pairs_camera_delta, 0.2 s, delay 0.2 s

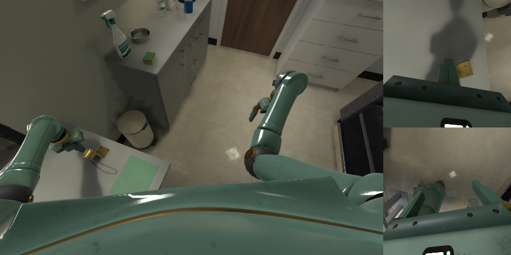R 328 -43 676, 0 49 87, 100 -7 4, 110. L -529 103 717, 0 50 87, 82 -49 28, 0. Base. Camera 728, 0 -49 -87

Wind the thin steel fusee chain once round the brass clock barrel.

R: position x=+0 y=+0 z=+0 | L: position x=+0 y=-4 z=-6 rotation rx=-0.3 ry=+1.0 rz=+1.8 | base forward=+0 left=+0 turn_left=+0.0
